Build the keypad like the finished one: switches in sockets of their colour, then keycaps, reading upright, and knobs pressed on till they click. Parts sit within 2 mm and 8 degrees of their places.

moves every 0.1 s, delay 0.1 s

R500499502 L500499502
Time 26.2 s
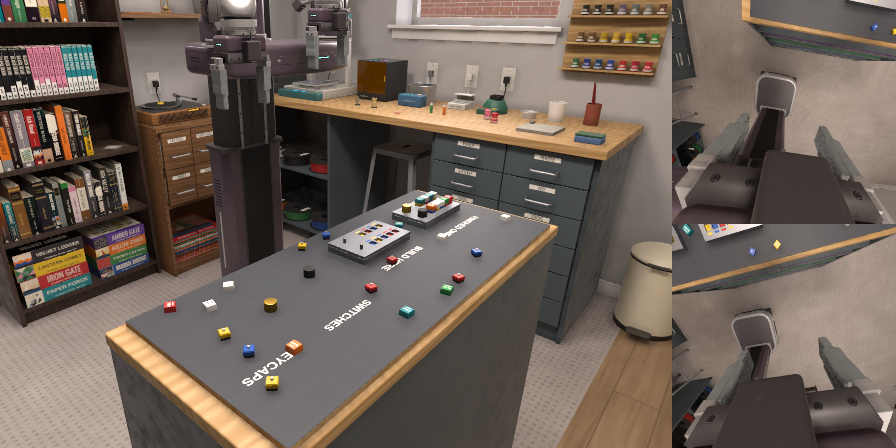C523 R452541501500600501433500426094e441424536 L493528564499600501433500426094e492418610

B502498500
B508491501
B516482502
B524473502
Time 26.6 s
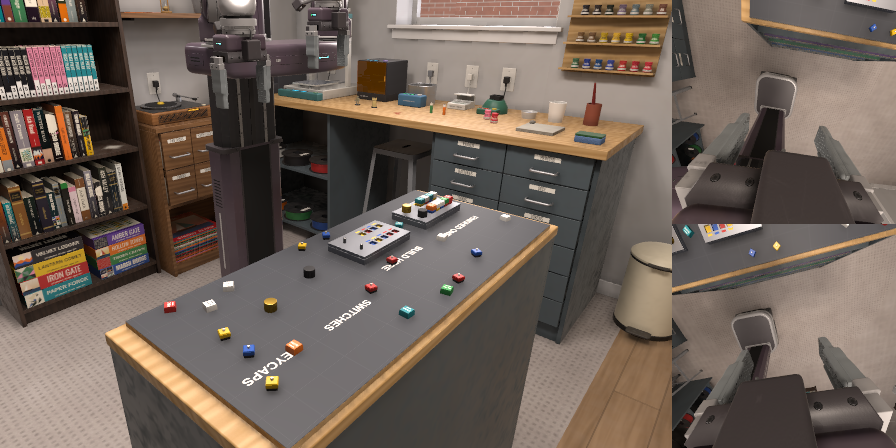C523 R452540498500600500433500425094e441424531 L493528562499600500433500425094e492418606

B530466502
B537458503
B541454504
B544451504
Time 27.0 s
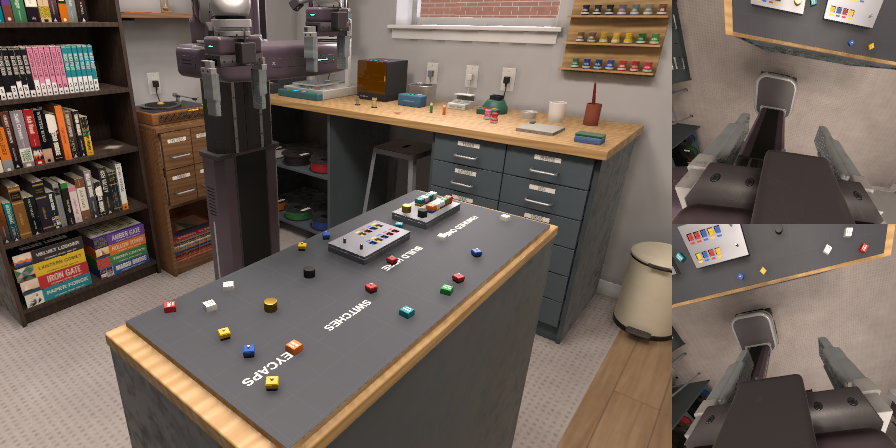C523 R453541475500600501434500425094e442424509 L493528539499600501434500425094e492418584

B545449504
B546448505
R500499501 B544451505
B541454504
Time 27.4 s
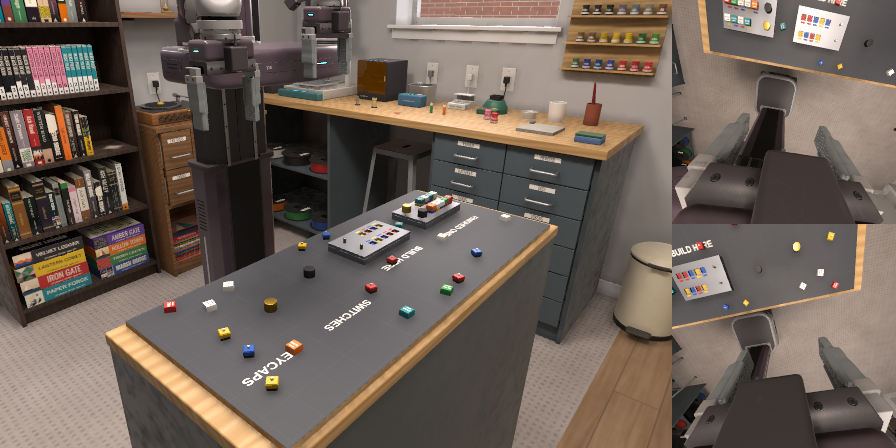C523 R455541446500600501435501424094e443424481 L494528511499600501435500424094e493418557

B536459503
B531465503
B523474502
B516482501
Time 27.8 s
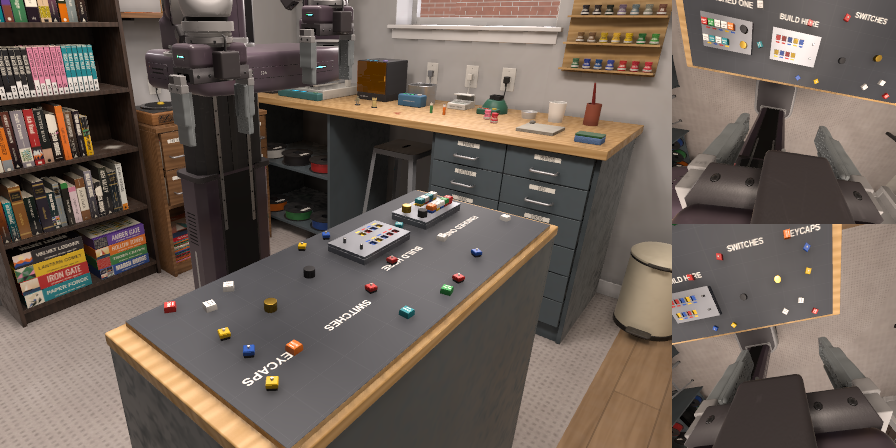C523 R456541426500600501436501424094e444423461 L495528491499600501436501423094e493417538

B508490501
hold
hold
hold
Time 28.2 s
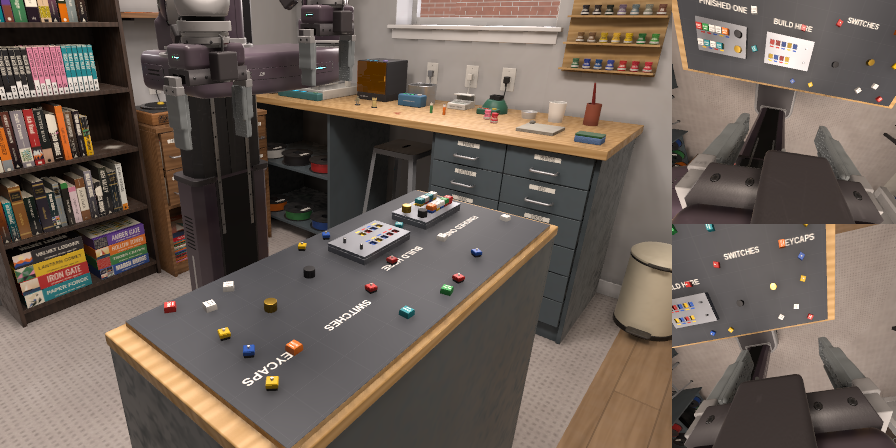C523 R456541424500600501436500423094e444423458 L495528489499600501436500423094e493417535

hold
hold
R500501499 L500501499
R500505501e500505500 L500505502e500505500
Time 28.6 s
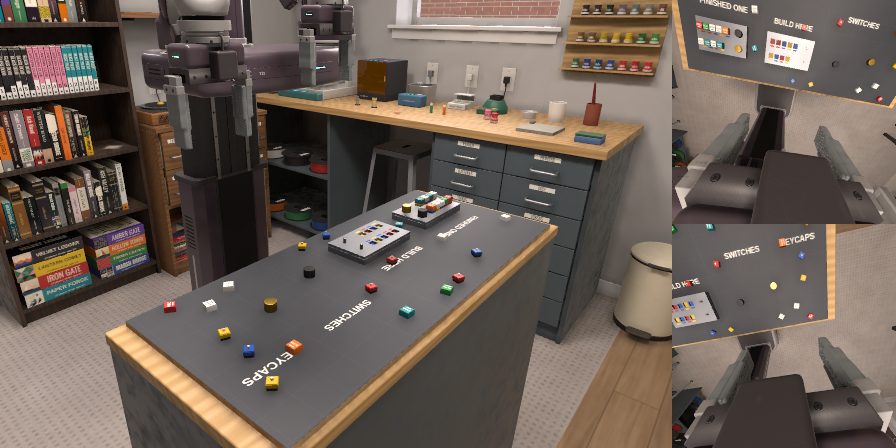C523 R456541424500600501436501423094e444424458 L495528488499600501436500423094e493418534

R500511503e500513501 L500512503e500513501
R500519503e500520500 L500520503e500520500
R500525502e501524497 L500525502e500524497
R500525501e501524497 L500525501e500523497
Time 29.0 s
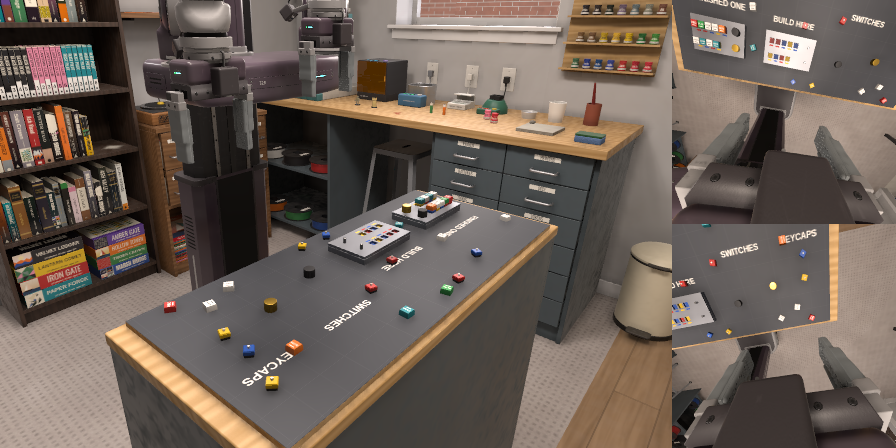C523 R456549424500600501436501423094e444431457 L495536489499600501436500423094e493425534

R500523501e500523499 L500523501e500522499
R500520501e500521500 L500521501e500521500
R500520502e500521500 L500520502e500521500
R500519502e500521500 L500519502e500521501
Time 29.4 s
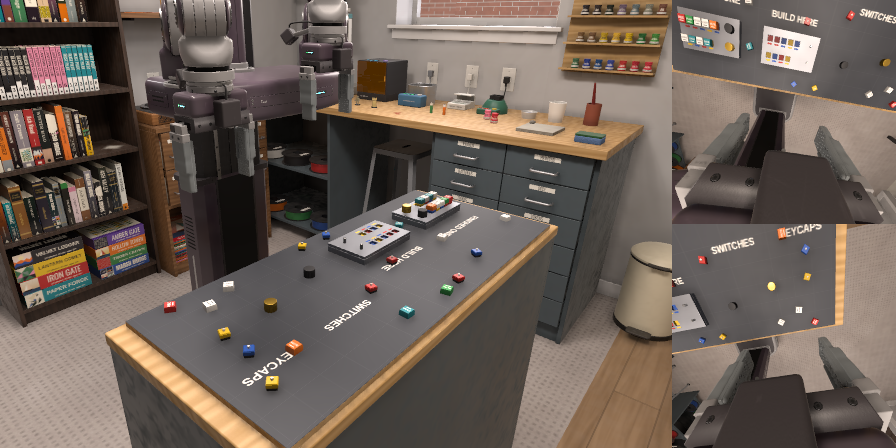C523 R456558424500600501436501423094e444440457 L495546489499600501436500423094e493434533

R500519501e500521501 L500519502e500521501
R500515501e499519504 L500515501e500520504
R500508501e498512505 L500508501e500513504
hold
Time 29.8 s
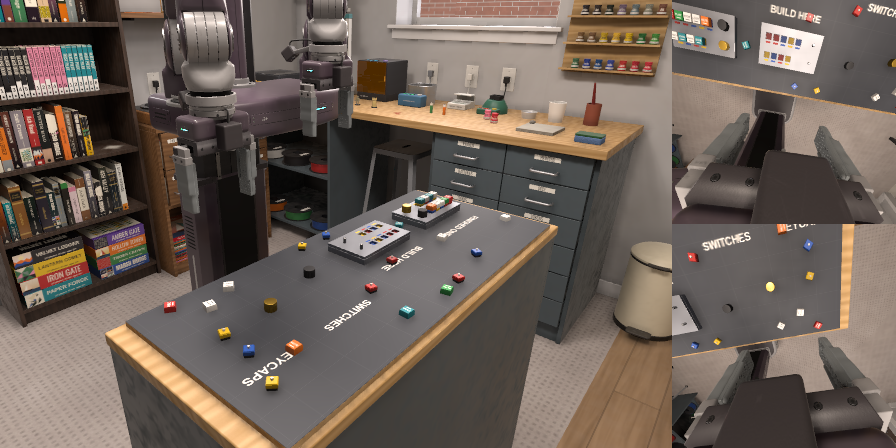C523 R456565424500600501436501423094e444448458 L495552488499600501436500423094e493442534

hold
R500499502
hold
R500499501500500500460 L500500501500500500460
R503499501500498500460 L504500503500500500460
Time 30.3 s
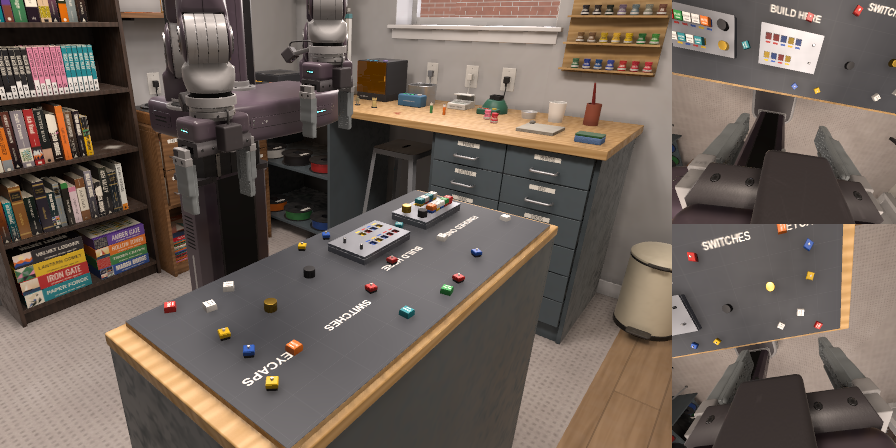C523 R456565424500600501436501423094e444448458 L495552489499600501436500423094e493442534

R507499500500494500460 L510500505500500500460
R514499498500488500466 L522500508500500500465
R522499495499482500500 L534500511
R530500493499476500500 L546502515
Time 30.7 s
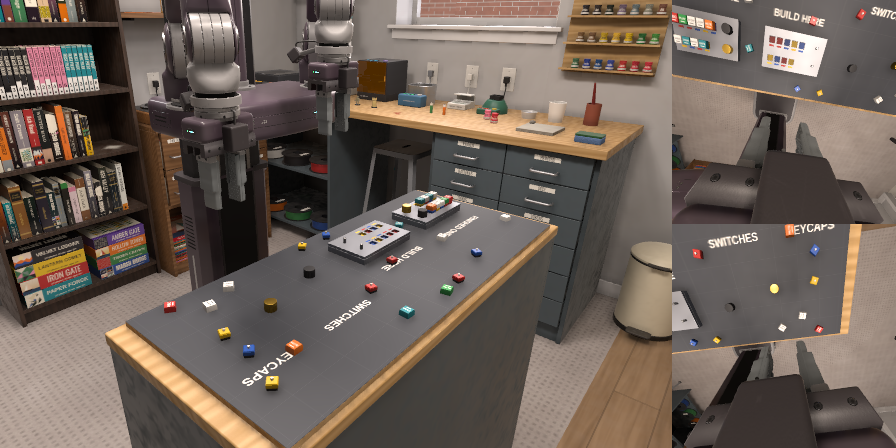C523 R460565423500600501446501416024e447449457 L501552490499600501436500423026e497441536

R535500492500471500500 L554505517
R537499490500469499500 L558513518500500499500
R537499490500468499500 L559523518
R538505490499468499500 L560533519
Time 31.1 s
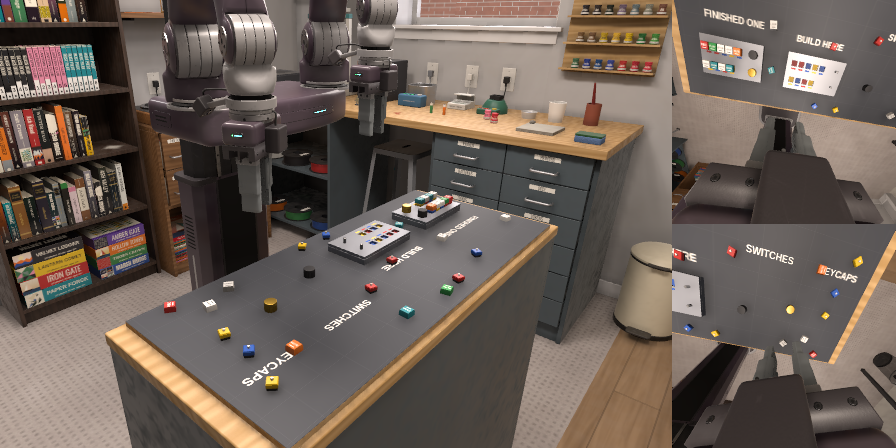C523 R474565419499600501484501401024e455452455 L523556497498600500436499423026e508444535

R538513490499468499500 L559539519
R537524491499469500500 L558543518
R535535491500470500500 L556545518
R531542492500474499500 L549543516
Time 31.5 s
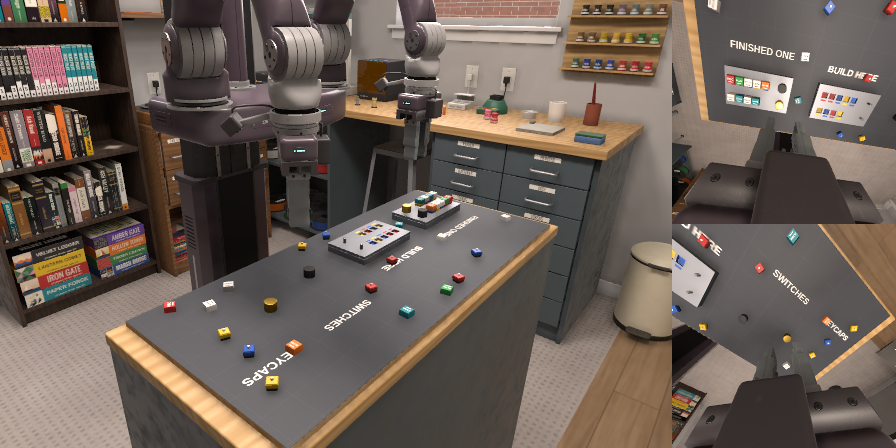C523 R490572415499600500529501404024e466463449 L547573504498600501436499423026e528456530

R525543493499479499500 L540538513499500498500
R517536496499485499500 L528530510
R509526498499491499500 L517520507
R504514499499495499500 L508511504
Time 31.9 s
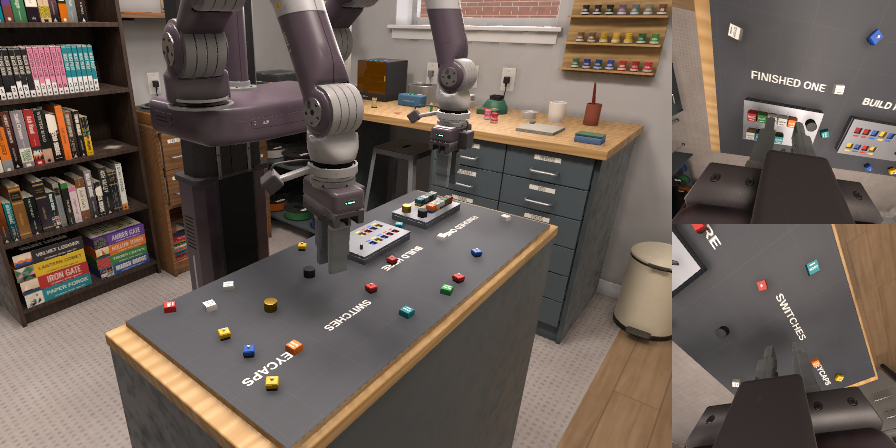C523 R500589412499600501554501416024e474476444 L562588509499600500436499423026e539467529

hold
hold
hold
hold
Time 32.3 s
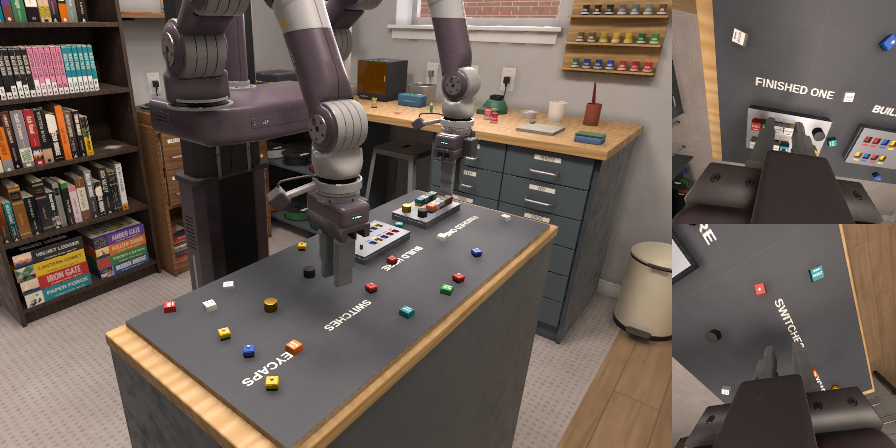C523 R500591412500600500557500418024e474477444 L563590509500600500436500423026e540468529

hold
R499499501
hold
hold
R499499501
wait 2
L495499496500505500500
L490499488500511500500
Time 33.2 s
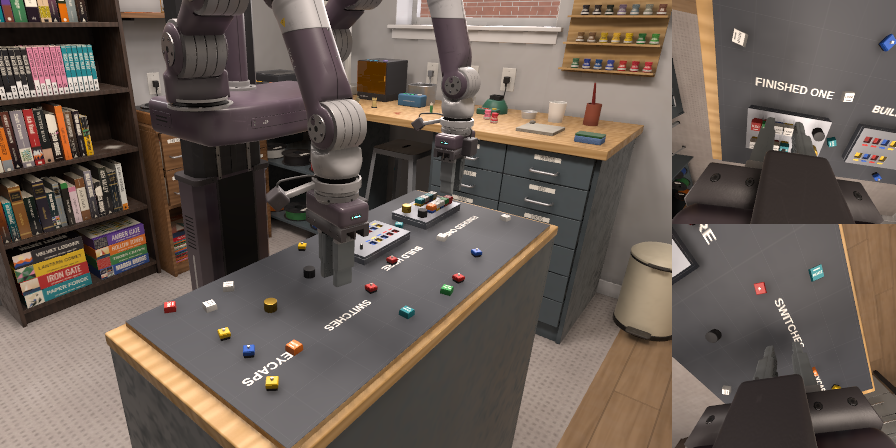C523 R500591412500600500557500418024e474477444 L563590509500600500434500425026e540468528

L482499475500521500500
L474499464500531500500
L467499453500541500500
R499499501 L462499446500547500500
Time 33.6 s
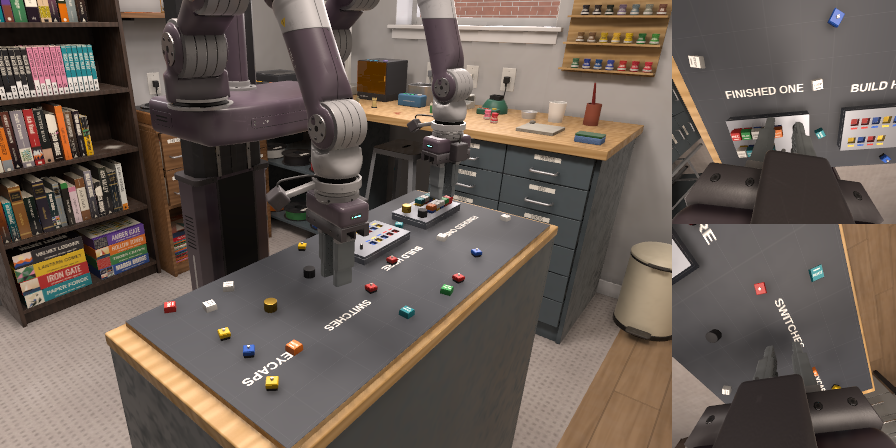C523 R500591412500600500557500418024e474477444 L553589494500600500409500458026e532469520

L459499442500549500500
L459499443500549500500
L461501444499548500500
L463505446499547500500
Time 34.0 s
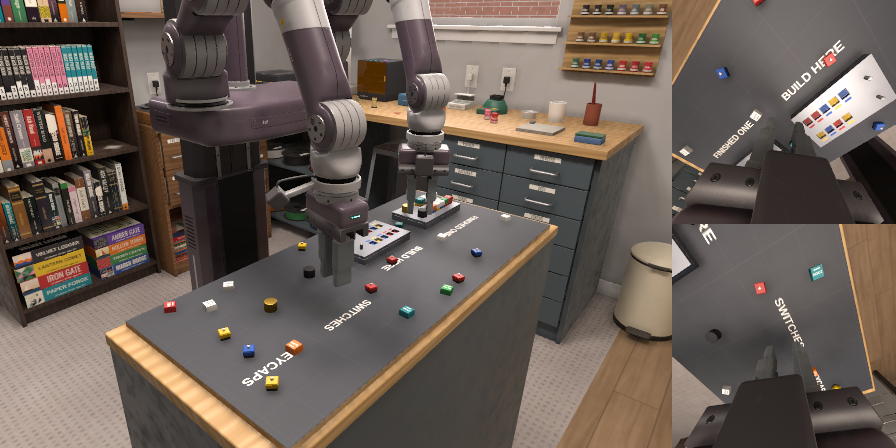C523 R500591412500600500557500418024e474477444 L537590470501600501404500526026e520475507

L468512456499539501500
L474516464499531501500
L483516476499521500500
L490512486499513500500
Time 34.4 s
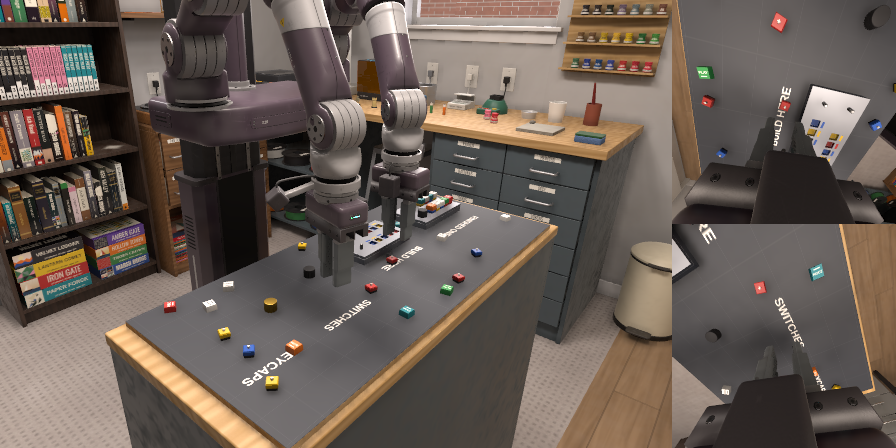C523 R500591412500600500557500418024e474477444 L526596455500600501425500566026e513485499

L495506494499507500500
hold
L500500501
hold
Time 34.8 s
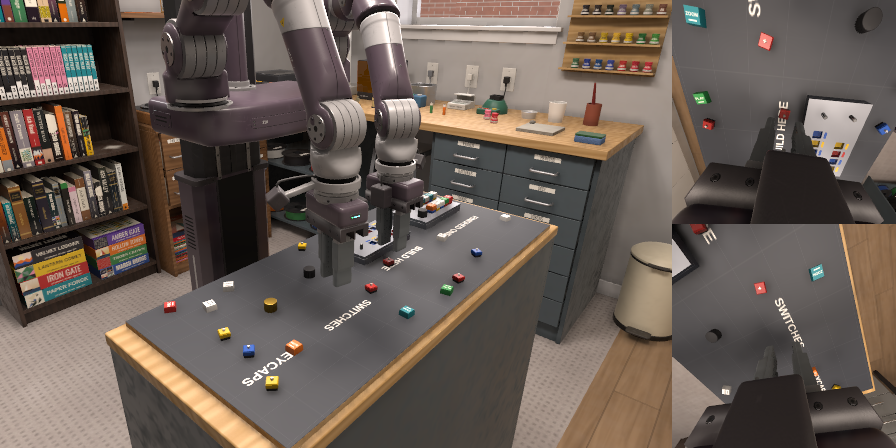C523 R500591412500600500557500418024e474477444 L525598453500600500429500571026e512487498

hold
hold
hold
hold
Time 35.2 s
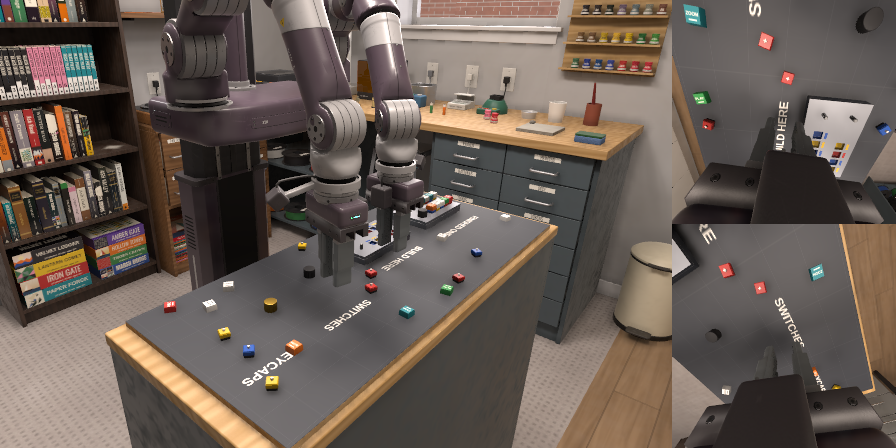C523 R500591412500600500557500418024e474477444 L525598453500600500429500571026e512487498

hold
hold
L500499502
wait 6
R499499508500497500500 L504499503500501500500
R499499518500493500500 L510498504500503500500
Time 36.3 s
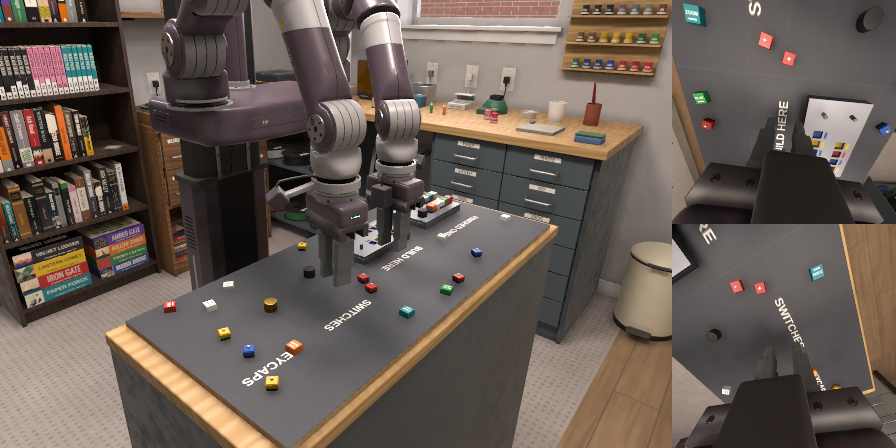C523 R500591413500600500558500418024e474477444 L526598453500600500430500571026e512487498

R498499534500486500500 L519498507500507500500
R497499548500479500500 L528499509500510500500
R496499560500473500500 L535499512500512500500
R495499569500470500500 L540499514500514500500
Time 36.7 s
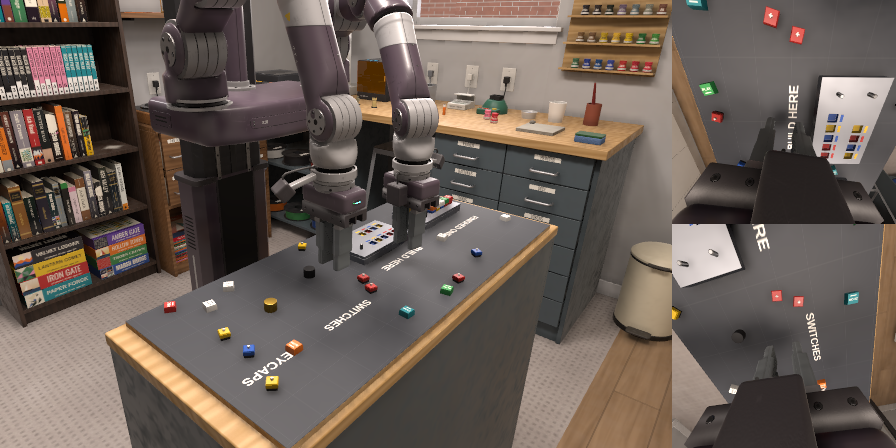C523 R499591430500600500578500437024e476471453 L536598456500600500439500580026e519488500

R495499574500468500500 L542499514500515500500
R495499574500467500500 L542499513500515499500
R494501572501468500500 L541498513500515499500
R494505567501470500500 L539499513500514499500
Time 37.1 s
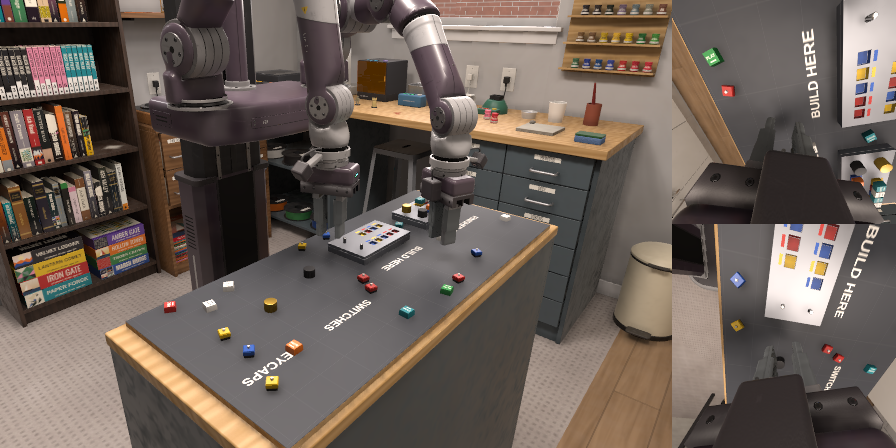C523 R496591460500600499598499478024e481466469 L554598462500600500458500591026e529490504

R495509558501474500500 L533499510500512499500
R497512546501480500500 L526500508500509499500
R497512532500487501500 L518500505500506499500
R498510520500492500500 L510500504500504500500
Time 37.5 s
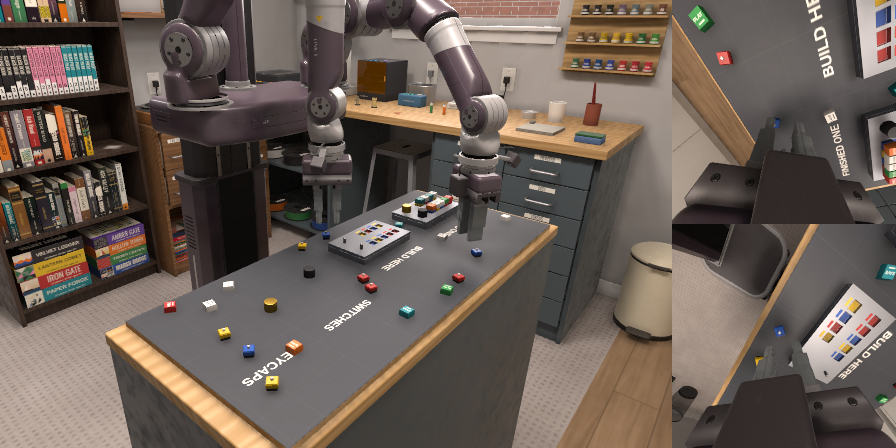C523 R494596479500600500600500508024e487469481 L566598465500600500472500596026e536492507

R499505509500496500500 L504499502
hold
hold
hold
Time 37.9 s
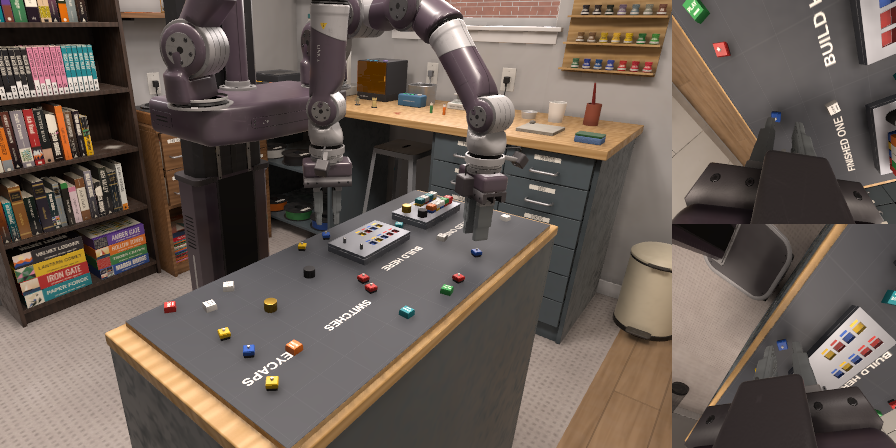C523 R494597481500600500599500512024e488470483 L567598465500600500473500596026e536493507

hold
R499500501
L498499500
hold
hold
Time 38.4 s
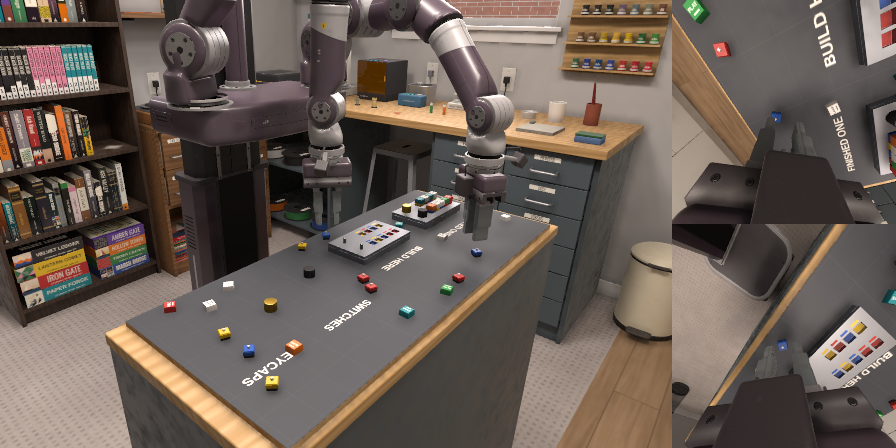C523 R494597481500600500599500512024e488470483 L567598465500600500473500596026e536493507

hold
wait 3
R498503500500499500500
R497508500500498500500
R498513500
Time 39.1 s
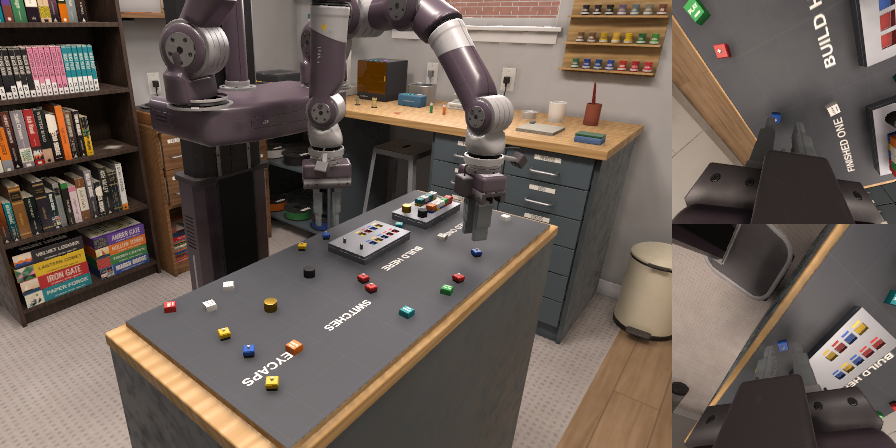C523 R494599481500600500599500513024e489472483 L566598465500600500473500596026e536493507

R499514500
R499511500
R499507500
hold
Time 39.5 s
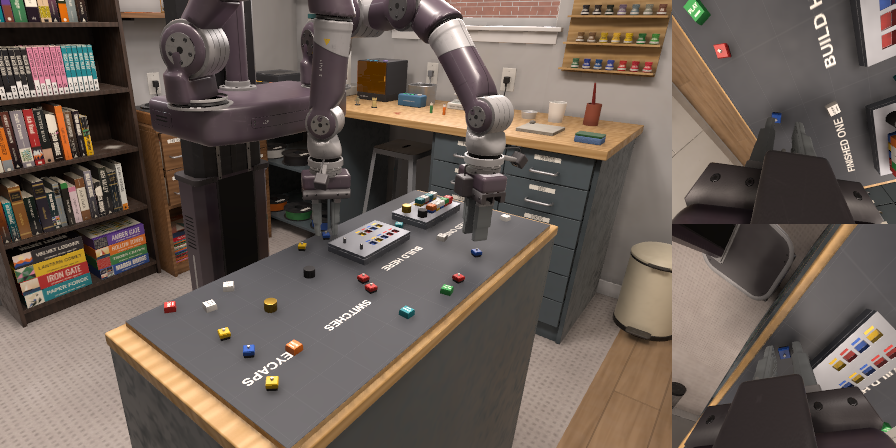C523 R494604481500600500599500514024e491476482 L567598465500600500473500596026e536493507

hold
hold
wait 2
R499499501500500500476
hold
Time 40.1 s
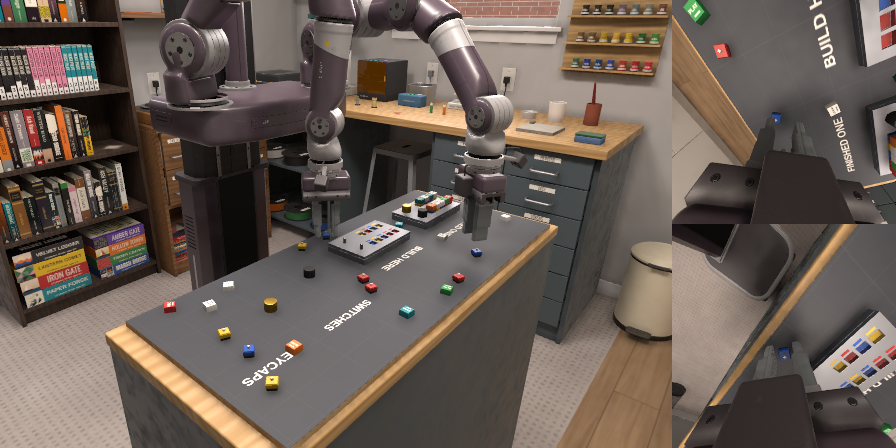C523 R494604481500600500599500514022e491477482 L566598465500600500473500596026e536493507

hold
hold
R500497500 L499499500
R500491500 L500499498500499500500
R501484499500502500500 L500499496500498500500
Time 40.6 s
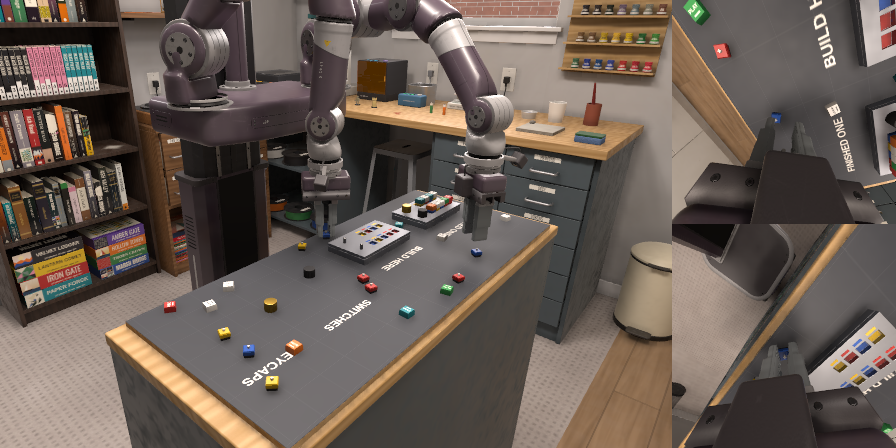C523 R494603481500600500599500514014e491475482 L566598465500600500473500596026e536493507

R506478496499506500500 L501499495500497500500
R513479492500514500500 L501500495500497499500
R523484486500523500500 L500500496499497499500
R531491480500531500500 L500499497499498500500
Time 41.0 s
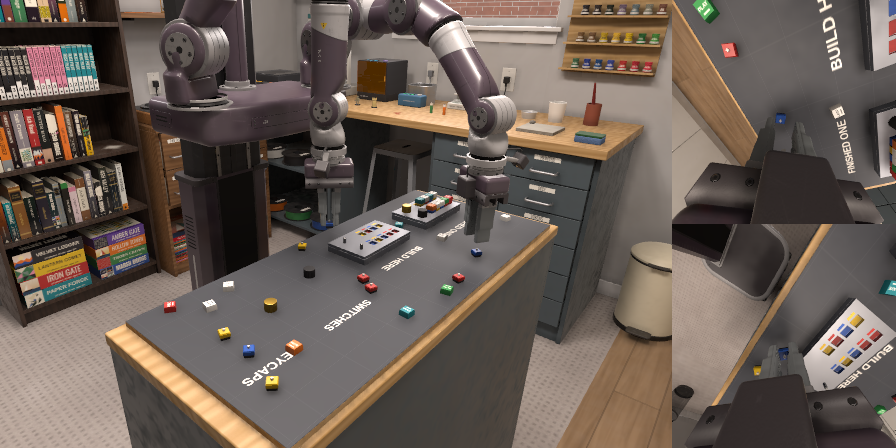C523 R497595479500600500600500500014e487468481 L567598463500600500469500595026e536495506

R536496476500537500500
R535499477500537500500
R530500481500531499500
R522500487499523499500
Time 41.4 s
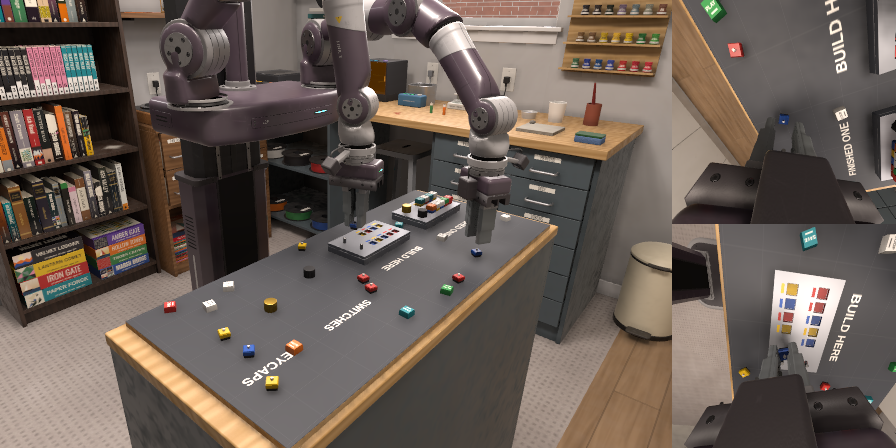C523 R512594469499600501587501452014e490471477 L567598462500600500468500595026e536495506

R514500492499515499500
R507500496500508500500 L499499501
hold
hold
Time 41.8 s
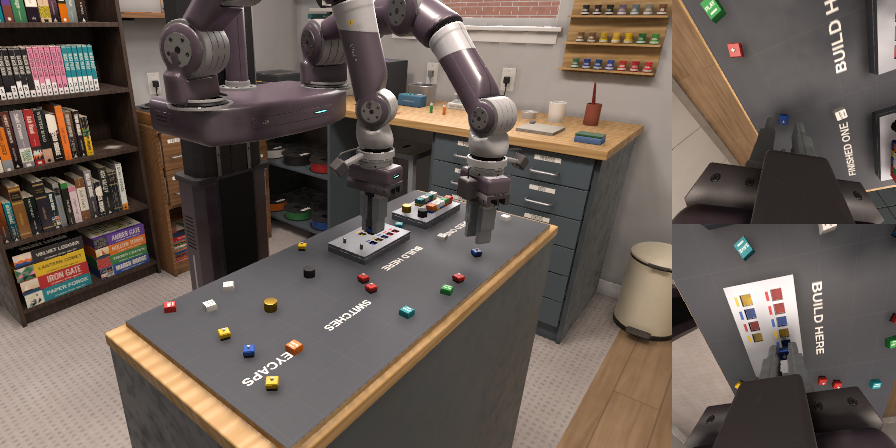C523 R518594466500600500576500436014e491473476 L567598462500600500468500595026e536495506

hold
hold
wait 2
R500501500 L499504501500499500500
R500504500 L499509500500497500500
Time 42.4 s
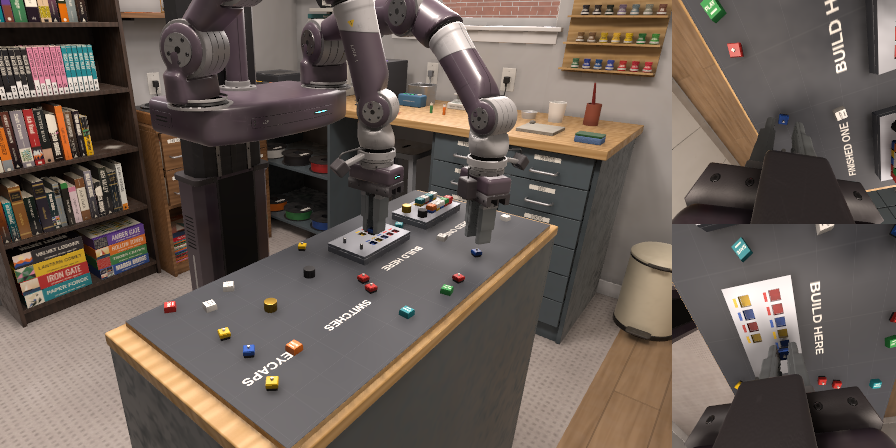C523 R518595466500600500577500436014e492473475 L567599462500600500467500595026e536496506

R500508500 L499514500
R500510501 L500514500
R499509501 L499511501
R499507501 L499506501
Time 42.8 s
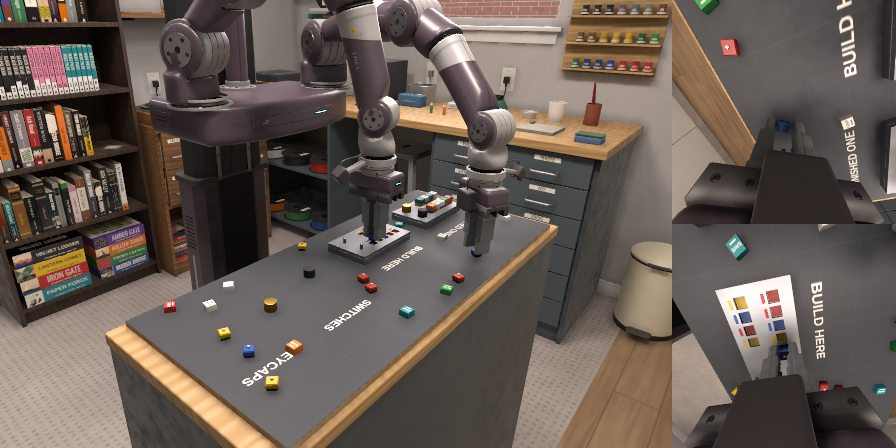C523 R518599466500600500577501436014e493476475 L567604462500600500465500594026e537501505

R499505501 L499503501
R499504500
R499502500
hold
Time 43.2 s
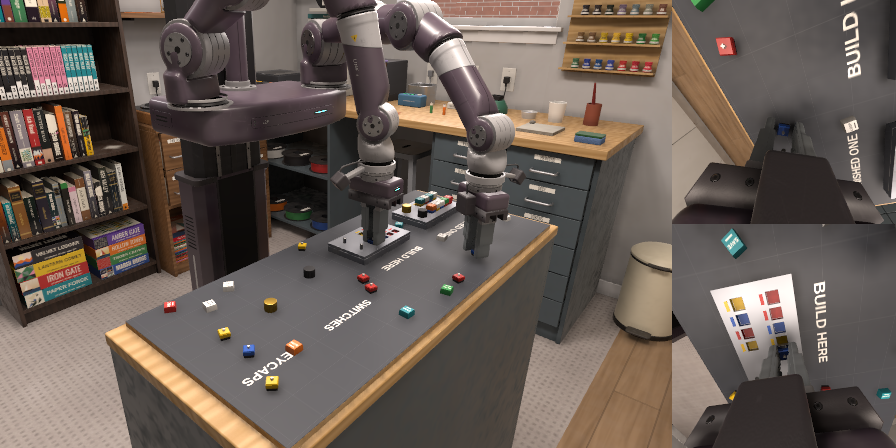C523 R518601466500600500577500436014e494478475 L567605462500600500465500594026e537502505

hold
R499500501500500500510 L499499501500500500473
R499500501500500500508
hold
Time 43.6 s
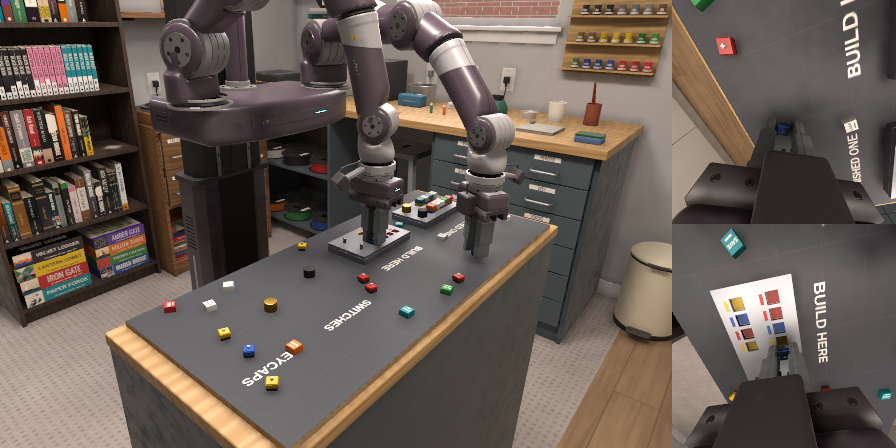C523 R518601466500600500577500436022e494478475 L567605462500600500465500594014e537501505

hold
R499497501
R499495501
R499492500 L499495500
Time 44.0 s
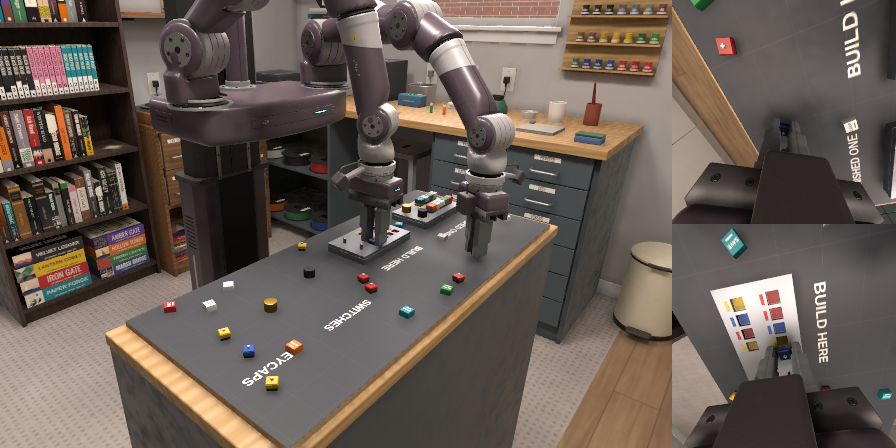C523 R518600466500600500577500436022e494477475 L567605462500600500465500594014e537501505

R500489498 L499490500
R499489491499502500500 L495484502500499500500
R497492481500504500500 L489480506500497500500
R495495469500507500500 L478480510500494500500
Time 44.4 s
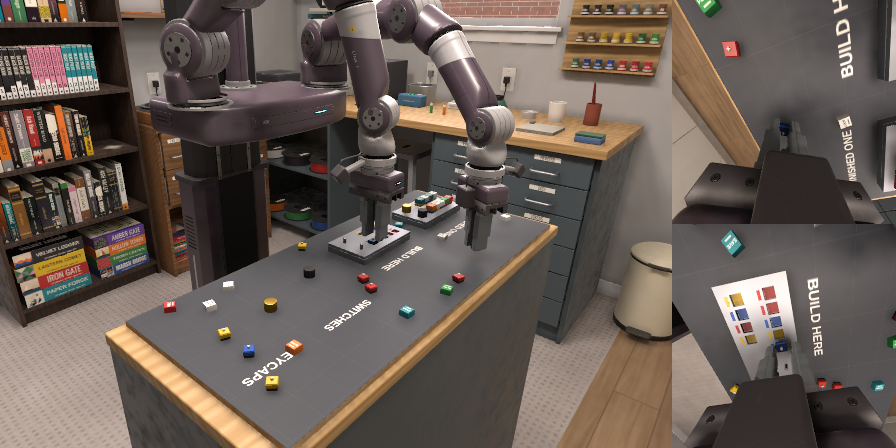C523 R518596462500600500575500434022e492475473 L565600463500600499464500593014e535495506

R494497456500509500500 L465485515500490500500
R493499448499511500500 L452492521501485500500
R492500445499511500500 L442496525501482501500
R493500449499511500500 L436499528500481501500
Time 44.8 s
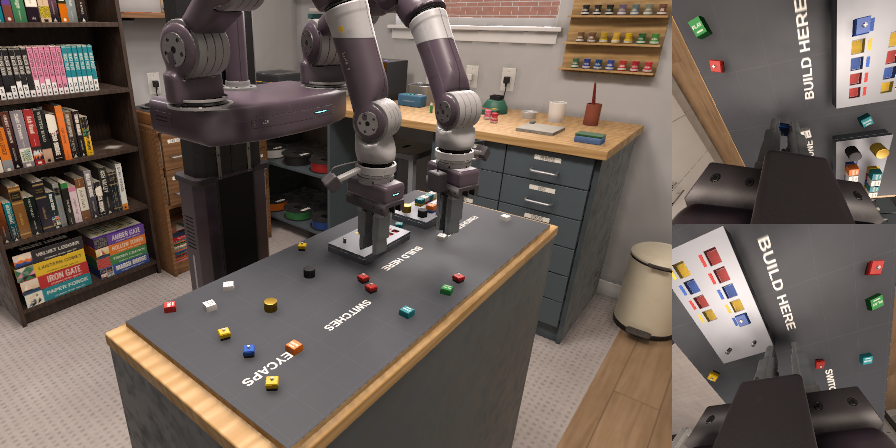C523 R516596442500600500565500424022e487477460 L547596470501600500446501584014e526481507

R494501459499509500500 L437500528500481501500
R496501470499506500500 L443500526500483501500
R498501481499504500500 L453500521500486501500
R500500490 L465500516500489501500
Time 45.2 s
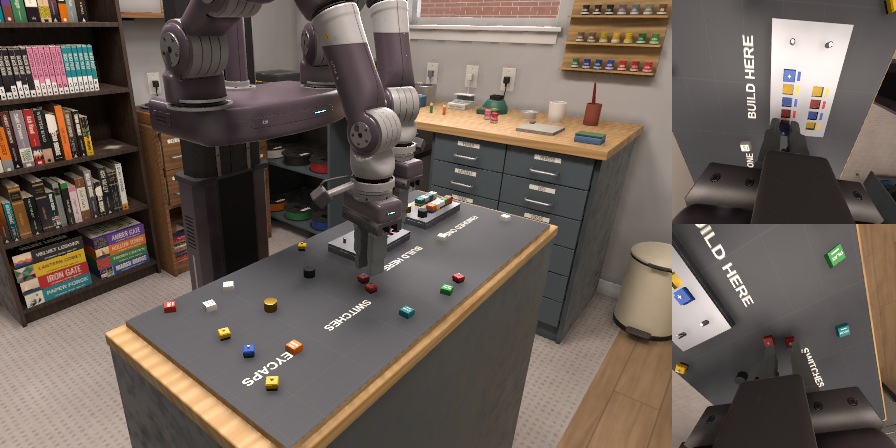C523 R514597428500600500557500418022e485481453 L524596480501600499428501569014e514474507

R499500497 L477500511500493501500
L488500507500496501500
R500499501
hold
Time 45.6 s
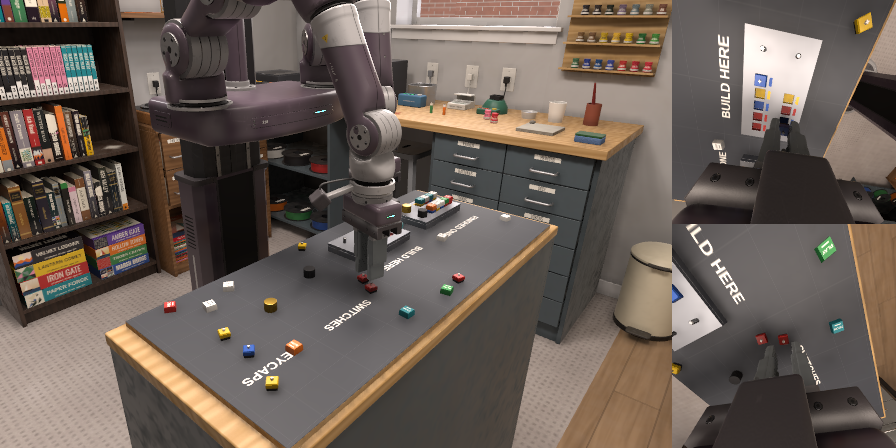C523 R514597427500600500556500417022e484481452 L518596483500600500423500564014e511472507

hold
hold
L499499501
hold
hold
hold
hold
L500499501
hold
hold
L500499501
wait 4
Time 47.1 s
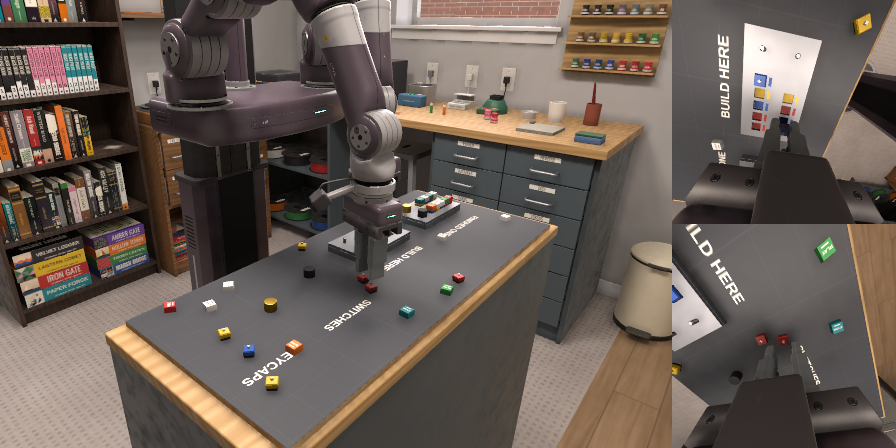C523 R514597427500600500556500417022e484481452 L518596483500600500423500564014e511472508

hold
R499504501500503500500 L501501501
R499509500500505500500 L501503501
R499513500 L501506501
R500514501 L500509501
R500511501 L500510501
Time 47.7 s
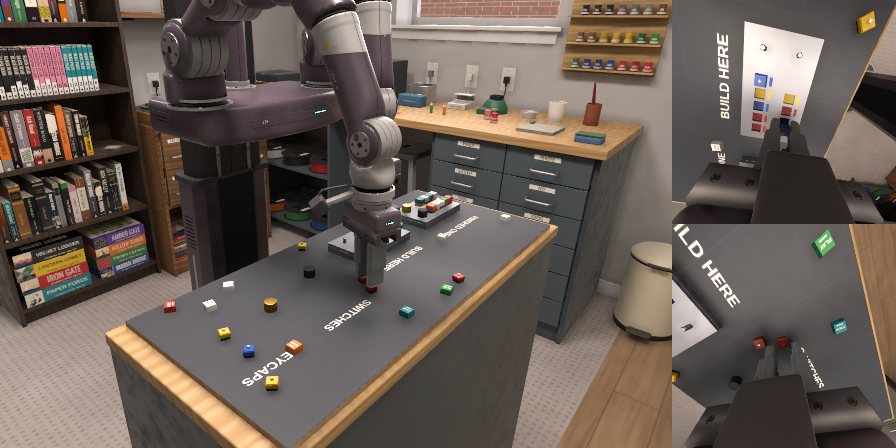C523 R514601427500600500552500415022e486485451 L519598483500600500423500564014e511475506

R500507501 L499508501
L499505502
L500504501
L500503501
